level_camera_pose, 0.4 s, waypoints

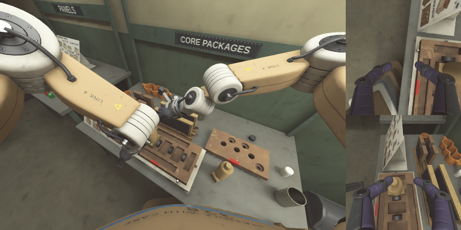R -71 365 347, -61 66 45, 59 -1 81, 41, tips 0 -29 146, 0 29 147. L -192 477 206, -39 91 15, 36 0 93, 46, tips 0 32 146, 0 -31 146. Base. Camera 689, 0 74 68, 100 0 0
R482591337439566545559499581041t500500500i500500500 L452619302461591515536500593046t500500500i500500500 B500500500

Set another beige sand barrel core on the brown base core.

Rt500499500 B500500405
